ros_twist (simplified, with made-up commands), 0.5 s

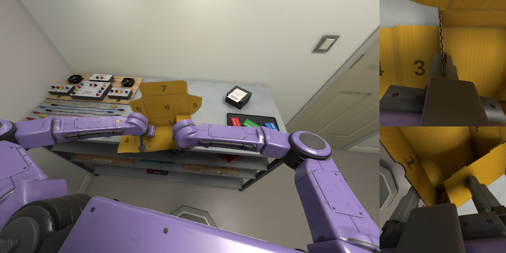R 438 121 931, 40 20 -89, 90 6 42, 94. L 463 313 869, 36 10 -93, 15 -99 -4, 8. Base. Head 13 53. Camera 120 15 1474, 59 13 -80, 22 -98 0

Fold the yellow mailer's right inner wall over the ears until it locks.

right_twist: {linear: {x: -0.055, y: -0.043, z: 0.019}, angular: {x: 0.48, y: -0.06, z: 0.04}}
right_gripper: {position: 0.094}
left_twist: {linear: {x: -0.006, y: -0.007, z: -0.001}, angular: {x: -0.11, y: 0.16, z: 0.00}}
left_gripper: {position: 0.000}
cmd_vel: {linear: {x: 0.000, y: 0.000}, angular: {z: 0.000}}
head: {pan: 0.00, tilt: 0.00}
